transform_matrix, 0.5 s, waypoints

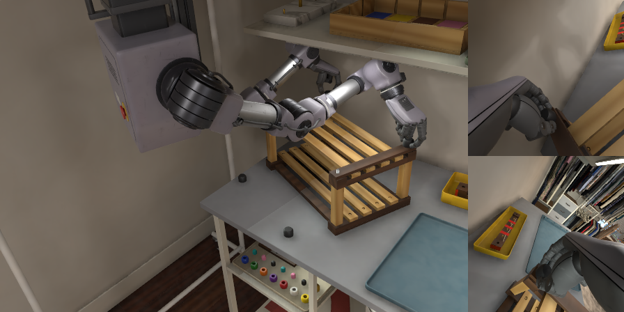R 656 -198 231, 0 0 -100, 18 -98 0, 21, tips 15 29 124, 22 64 125, 5 66 125, -12 42 56, -28 40 51. L 653 200 231, 1 1 -100, -99 13 -1, 22, tips 15 -28 124, 22 -64 125, 5 -65 125, -12 -42 56, -28 -40 51. Base. Camera -189 -1011 924, 29 79 -54, 91 -41 -11
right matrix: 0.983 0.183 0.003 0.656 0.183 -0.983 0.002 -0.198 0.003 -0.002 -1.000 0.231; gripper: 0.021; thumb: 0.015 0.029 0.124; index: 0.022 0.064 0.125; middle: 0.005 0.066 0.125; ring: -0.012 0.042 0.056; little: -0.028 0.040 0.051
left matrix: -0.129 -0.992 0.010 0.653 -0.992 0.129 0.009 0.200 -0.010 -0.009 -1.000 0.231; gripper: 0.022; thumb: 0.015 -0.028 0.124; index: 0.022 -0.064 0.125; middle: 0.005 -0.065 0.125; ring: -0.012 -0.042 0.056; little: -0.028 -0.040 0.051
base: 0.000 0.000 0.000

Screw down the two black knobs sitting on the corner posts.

right matrix: 0.992 -0.127 0.003 0.656 -0.127 -0.992 -0.002 -0.198 0.003 0.001 -1.000 0.231; gripper: 0.024; thumb: 0.015 0.028 0.124; index: 0.022 0.065 0.125; middle: 0.005 0.067 0.125; little: -0.027 0.039 0.051
left matrix: -0.428 -0.904 0.004 0.653 -0.904 0.428 -0.002 0.200 0.000 -0.005 -1.000 0.231; gripper: 0.024; thumb: 0.015 -0.027 0.124; index: 0.022 -0.065 0.125; middle: 0.005 -0.066 0.125; little: -0.027 -0.040 0.051
base: -0.001 0.000 0.000
